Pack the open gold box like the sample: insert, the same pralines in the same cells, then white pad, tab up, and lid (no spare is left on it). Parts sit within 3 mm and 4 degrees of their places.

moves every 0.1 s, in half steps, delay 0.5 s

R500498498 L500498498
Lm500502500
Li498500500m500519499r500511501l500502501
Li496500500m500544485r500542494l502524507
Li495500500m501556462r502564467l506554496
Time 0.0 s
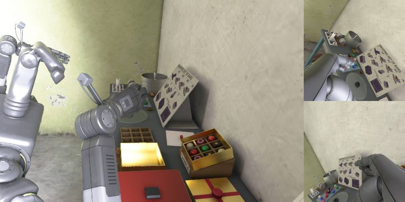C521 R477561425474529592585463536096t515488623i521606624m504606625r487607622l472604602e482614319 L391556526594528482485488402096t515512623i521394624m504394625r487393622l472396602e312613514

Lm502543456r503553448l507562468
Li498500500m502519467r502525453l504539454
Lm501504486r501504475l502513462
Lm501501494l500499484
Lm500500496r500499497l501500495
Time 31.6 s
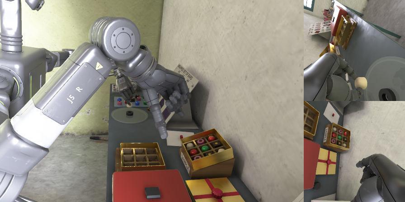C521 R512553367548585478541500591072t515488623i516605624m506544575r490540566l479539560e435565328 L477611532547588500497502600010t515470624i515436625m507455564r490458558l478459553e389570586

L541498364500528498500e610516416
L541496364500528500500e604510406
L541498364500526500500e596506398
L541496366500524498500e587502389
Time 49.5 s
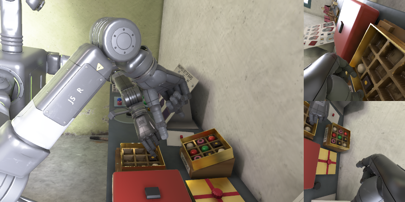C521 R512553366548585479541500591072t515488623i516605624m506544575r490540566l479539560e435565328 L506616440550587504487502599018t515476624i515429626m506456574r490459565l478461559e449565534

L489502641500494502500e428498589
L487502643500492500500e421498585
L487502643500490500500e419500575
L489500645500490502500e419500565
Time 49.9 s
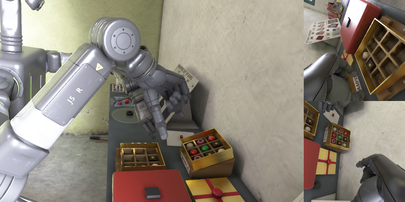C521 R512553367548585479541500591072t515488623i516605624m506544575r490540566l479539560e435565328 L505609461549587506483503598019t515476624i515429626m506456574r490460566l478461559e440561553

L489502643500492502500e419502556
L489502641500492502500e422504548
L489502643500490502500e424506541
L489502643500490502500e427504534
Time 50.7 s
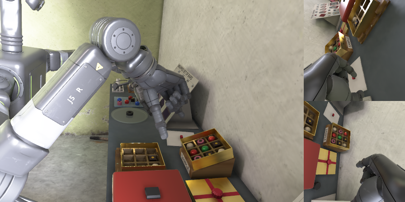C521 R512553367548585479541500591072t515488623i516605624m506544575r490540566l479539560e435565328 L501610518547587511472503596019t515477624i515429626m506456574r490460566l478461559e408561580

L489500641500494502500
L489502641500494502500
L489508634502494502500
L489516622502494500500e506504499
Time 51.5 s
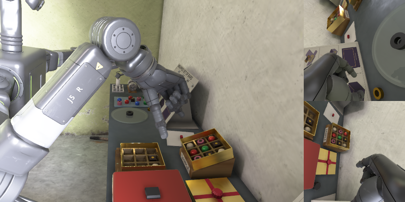C521 R512553367548585479541500591072t515488623i516605624m506544575r490540566l479539560e435565328 L497612575544588515462503592019t515477624i515429626m506456574r490460566l478461559e393564586

hold
hold
hold
hold
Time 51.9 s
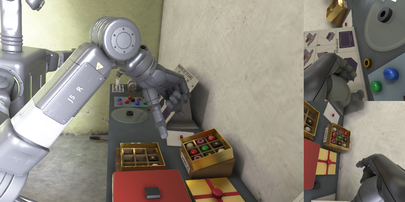C521 R512553367548585478541500591072t515488623i516605624m506544575r490540566l479539560e435565328 L496618592544588516460503592019t515477624i515429626m506456574r490460566l478461559e395566585

hold
hold
hold
L497496496
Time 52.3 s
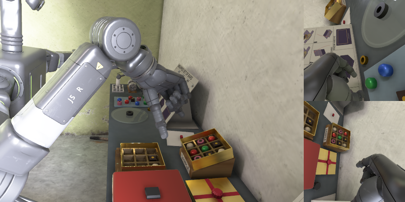C521 R512553367548585478541500591072t515488623i516605624m506544575r490540566l479539560e435565328 L496619592544588517459503591019t515477624i515429626m506456574r490460566l478461559e395566585

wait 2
L498498500
L498502500
L498514500
L500530500
L500538500
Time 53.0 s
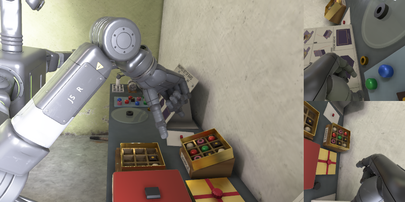C521 R512553367548585478541500591072t515488623i516605624m506544575r490540566l479539560e435565328 L496619592544588517459503591019t515477624i515429626m506456574r490460566l478461559e395566585

L500534500
L498520500
hold
hold
hold
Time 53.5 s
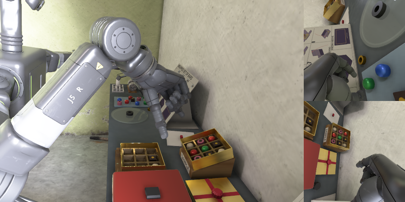C521 R512553367548585479541500591072t515488623i516605624m506544575r490540566l479539560e435565328 L496623592544588517459503591019t515477624i515429626m506456574r490460566l478461559e396568585

Lt500495500i500507499
hold
Li500506500
Lt500496500i500504500
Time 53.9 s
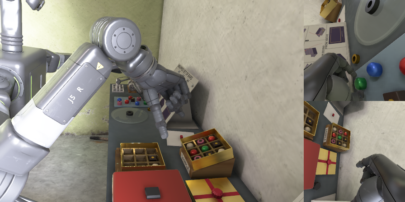C521 R512553367548585478541500591072t515488623i516605624m506544575r490540566l479539560e435565328 L496627592544588517459503591019t515477624i515429626m506456574r490460566l478461559e396570584

Lt500498500i500502500
Lt500496499i500504499m500500497r500500498l501500498
L498484498r500500497
L498462498500502500500t501494499i501506499m500500497l501500497
L499436486500506500500t500494499m500500497r500500497
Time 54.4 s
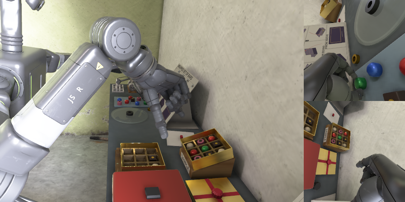C521 R512553367548585478541500591072t515488623i516605624m506544575r490540566l479539560e435565328 L496627592544588517459503591012t515472625i515435626m506456574r490460566l478461559e396570584

L499418464500512500500m500500497r500500497l500500498e495468505
L498424429500520500500t500494498i500506498m500500497l500499498e491470504
L498452394500522500500m500500497r500499498e494480503
L498482372500524500500i501506498l500499499
L498494362500524500500t501493499r500499498l500499499
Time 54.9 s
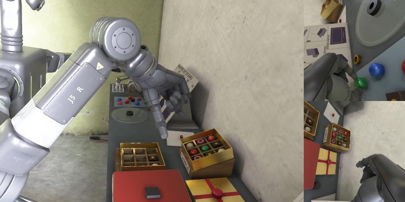C521 R512553367548585478541500591072t515488623i516605624m506544575r490540566l479539560e435565328 L496623592544588516460503592011t515472624i515436626m506456571r490460563l479461557e396568585

L498498362500526500500m500500499
L498498364500528500500r499499498e529500492
L498498364500530500500l500500499e539498488
L498496364498530500500e546502483
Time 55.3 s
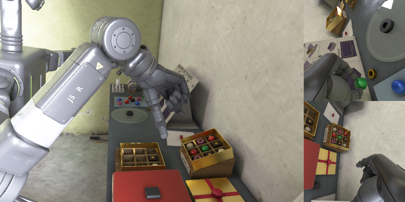C521 R512553367548585478541500591072t515488623i516605624m506544575r490540566l479539560e434565328 L496611576546588511472503596010t515472624i515436625m507456567r490460560l479460554e395563586

L498496364498530500500t501493498i501507498m500499499e553504478
L498498362498530500500e560506472
L498500362500530500500e565506467
L498498362500530500500m500500499r500499499e570506460
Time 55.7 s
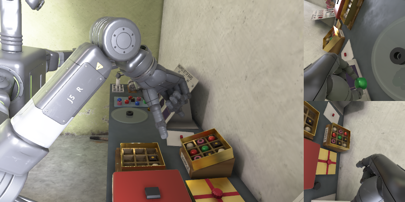C521 R512553367548585478541500591072t515488623i516605624m506544575r490540566l479539560e435565328 L496611548547588503490502599010t515471624i516436625m507456566r490459559l479459553e400564584

L498496364500530498500e572504453
L498496364500530498500e575504447
L498496366498528500500e578504438
L498498366498526500500e578506430
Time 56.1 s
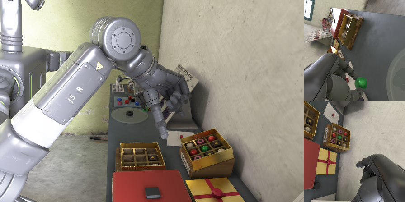C521 R512553367548585479541500591072t515488623i516605624m506544575r490540566l479539560e434565328 L496611520546588493511503599010t515471624i516436625m507455565r490458558l478459553e411565579

L498498364500526500500e576504420
L498498364500526498500e573504413
L498496364500524498500e569502405
L499498368498522500500e562504400
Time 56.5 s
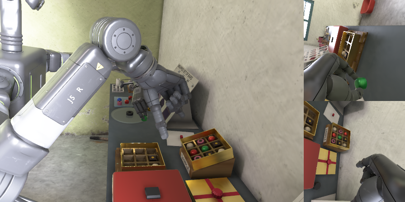C521 R512553367548585478541500591072t515488623i516605624m506544575r490540566l479539560e434565328 L496611492544588484531502595010t515471624i516436625m507455565r490458557l478459553e426565568

L499502378498518500500e552506400
L498512394500514498500
L496530427500510498500
L497548462
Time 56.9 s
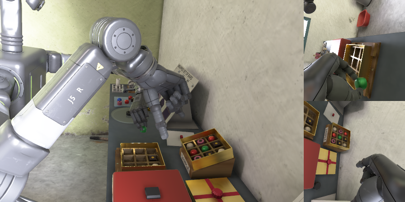C521 R512553366548585479541500591072t515488623i516605624m506544575r490540566l479539560e435565328 L495611464540588476548503588010t515471624i516436625m507455565r490458557l478459553e441566551

L498554490
L498546500
L498530502
L498514500
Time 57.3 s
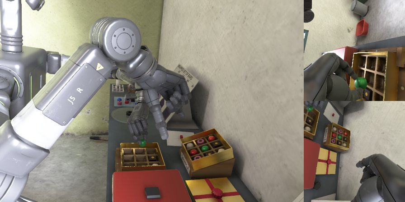C521 R512553366548585479541500591072t515488623i516605624m506544575r490540566l479539560e434565328 L495613440537588471558502582010t515471624i516436625m507455565r490458557l478459553e449568533

hold
hold
hold
hold
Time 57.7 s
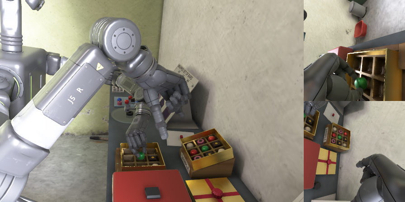C521 R512553367548585479541500591072t515488623i516605624m506544575r490540566l479539560e435565328 L495623437536588470559503581010t515471624i516436625m507455565r490458557l478459553e449574531

hold
L497498505
hold
hold
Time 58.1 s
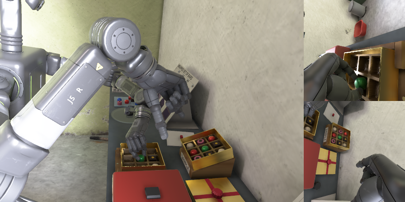C521 R512553366548585479541500591072t515488623i516605624m506544575r490540566l479539560e434565328 L495624437536588470559503581010t515471624i516436625m507455565r490458557l478459553e449575531

L498496502
Le504492497
hold
Lt500494499i500505499
L498500502t500498500i500502500
L498502502t500501500i500499500
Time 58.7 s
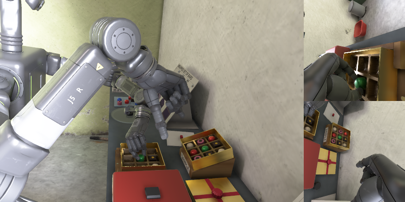C521 R512553367548585479541500591072t515488623i516605624m506544575r490540566l479539560e435565328 L495624438536588470559503581010t515471624i516436625m507455565r490458557l478459553e449575531

Lt500502500
L498500500t500502500i500498500
Lt500503500i500497500m500500501r500500501l500500501
L498496500m500500502r500502503l500501504
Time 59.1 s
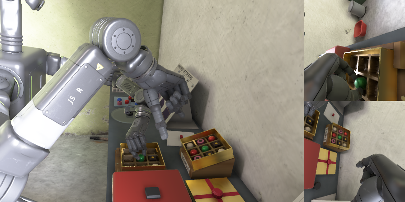C521 R512553366548585479541500591072t515488623i516605624m506544575r490540566l479539560e435565328 L495624438536588470559503581011t515471624i515436625m507455565r490458557l478459553e449574531

Li500498500m500503505r500502504
L498488502m500501507r500502504l500500503
L498468502r500502503l500500502
L497446507500498500500i500499500m499499504r500501503
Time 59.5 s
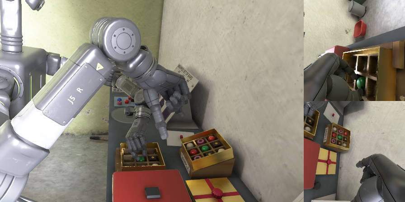C521 R512553367548585479541500591072t515488623i516605624m506544575r490540566l479539560e435565328 L495625438536588470559503581014t515474624i515434625m507455565r490458558l478459553e449574531

L491434528500492500500l501500501
L485434558500486500500m500500502r500500502l501500501e482456563
L481454589500484500500r500499502e466464586
L477478610500484500500m500500501e452480597
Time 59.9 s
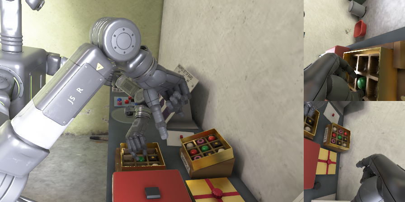C521 R512553367548585479541500591072t515488623i516605624m506544575r490540566l479539560e435565328 L495622438536588470559503581016t515475624i515432625m507457571r490460562l478460557e449573532

L474494619500482500500l500501501e440494599
L473500621500480500500e433496595
L474500619500480502500e426496590
L474502619500478502500e420498583
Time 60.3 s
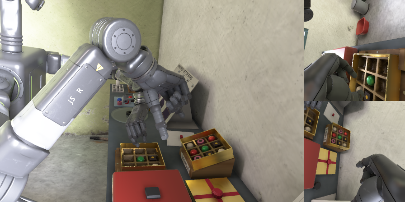C521 R512553366548585479541500591072t515488623i516605624m506544575r490540566l479539560e435565328 L493610448539588474552502585016t515475624i516431625m506457574r490461565l479460558e446565543

L474500617500478500500e417496575
L474502619500476500500e412496570
L474502619500476500500e408494563
L474500617500476500500
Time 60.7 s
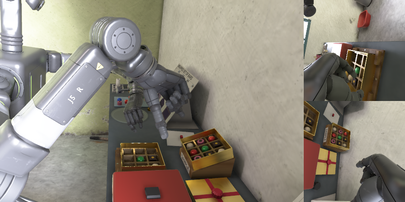C521 R512553367548585479541500591072t515488623i516605624m506544575r490540566l479539560e435565328 L489610472542588479540503591016t515475624i516431625m506457574r490460566l478461559e432564563

L474500617500476500500
L476500619500476502500
L476500619500476502500
L476500619500476500500
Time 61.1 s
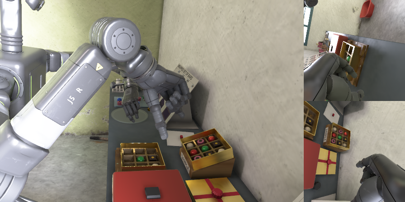C521 R512553367548585479541500591072t515488623i516605624m506544575r490540566l479539560e435565328 L484611496545588486525503597016t515475624i516431625m506457574r490460566l478461559e414563577

L474502617500476500500
L474502619502476500500
L476500619502476500500
L476500619500478500500
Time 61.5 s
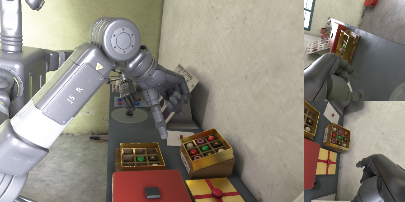C521 R512553367548585479541500591072t515488623i516605624m506544575r490540566l479539560e435565328 L480611520547588493508503600016t515475624i516431625m506457574r490460566l478461559e396563585

L476500617500478500500
L476502617500480500500
L476502617500482502500
L476502619500482502500
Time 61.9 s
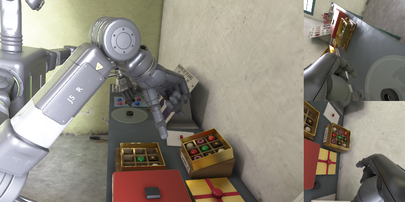C521 R512553367548585479541500591072t515488623i516605624m506544575r490540566l479539560e435565328 L475611544547588501492503600016t515475624i516431625m506457574r490460566l478461559e380562588

L477508614502484500500
L479518604502486500500
L484530576500490500500
L490536545500494500500
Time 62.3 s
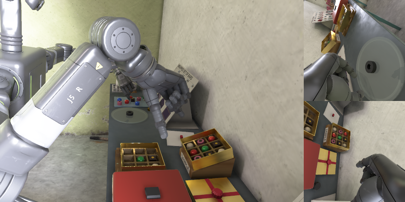C521 R512553367548585479541500591072t515488623i516605624m506544575r490540566l479539560e435565328 L470612568546588507478503597016t515475624i516431625m506457574r490460566l478461559e370560589

L497528517
hold
hold
hold
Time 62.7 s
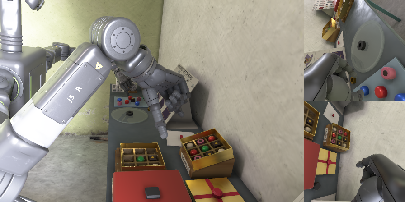C521 R512553367548585479541500591072t515488623i516605624m506544575r490540566l479539560e435565328 L466615589546588512469503595017t515475624i516431625m506457574r490460566l478461559e367560589

hold
hold
L501498496
hold
